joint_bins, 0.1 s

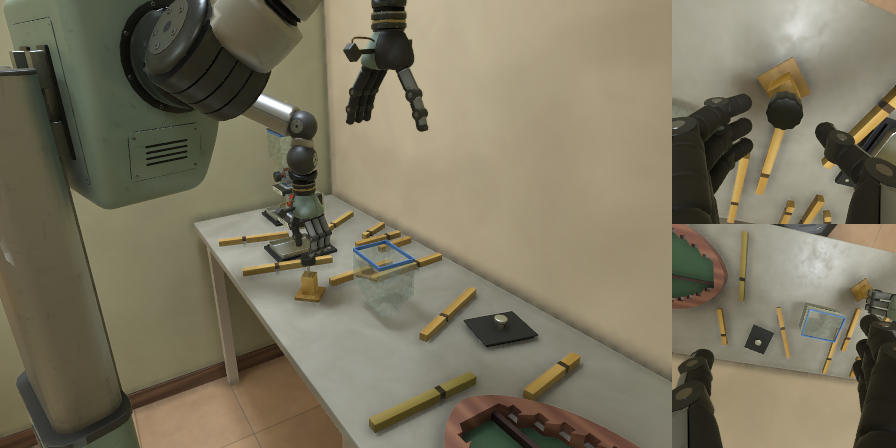R joints 143 33 -124 118 -69 37 79, 453 -174 1301, 0 0 -100, 0 100 0, 126, tips 0 -75 145, 23 74 147, 0 74 147, -23 74 147. L joints 79 29 -107 91 -68 -10 61, 505 144 932, 0 0 -100, 2 100 0, 57, tips 0 38 145, 23 -37 147, 0 -37 146, -23 -36 147. Torso joints 909. Base. Camera -201 -725 1441, 63 68 -38, 72 -69 -4

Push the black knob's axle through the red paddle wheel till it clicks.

128 128 128 128 128 128 128 255 128 128 128 128 128 128 128 128 128 128 128 128 125 127 126 125 132 127 126 116 128 128 128 128 128 128 128 128 128 128 128 128 128 128 128 128
